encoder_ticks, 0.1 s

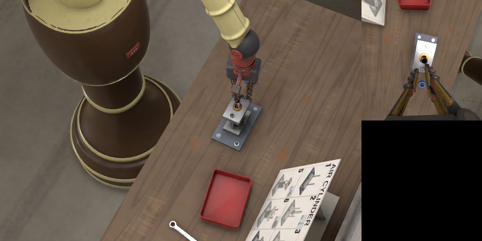R joints -9 27 35 89 1 29 -108, 584 91 141, 0 0 -100, -89 -45 0, 19. Torso joints 412. Camera 1104 -602 1767, -34 28 -90, 75 66 -8
1944,2351,2448,3062,2055,2376,819,19,412

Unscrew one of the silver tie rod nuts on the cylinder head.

1944,2354,2446,3057,2053,2379,1161,19,412
